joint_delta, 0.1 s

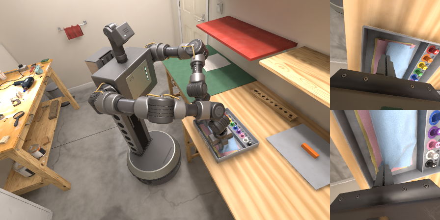R joints 103 6 -129 66 -51 24 22, 662 -115 51, 10 10 -99, 70 70 14, 2. L joints 105 -7 -119 81 -67 13 133, 544 7 52, 10 9 -99, 70 70 13, 2. Torso joints 663. Base. Camera 725 -643 860, -42 59 -70, 88 44 -16

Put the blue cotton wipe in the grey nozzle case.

R490504503506486492495498 L485498504498508498503498 B500500500
